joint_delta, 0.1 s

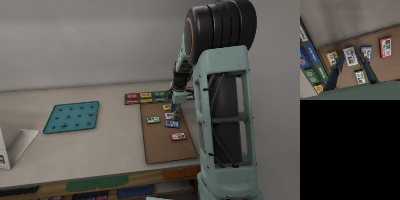R joints -17 36 -12 103 11 43 76, 520 63 33, 0 0 -100, -97 -23 0, 45. Torso joints 349. Base. Camera 1 143 638, 71 7 -70, 10 -99 0

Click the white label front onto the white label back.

R501503501502501495499500 B500500500
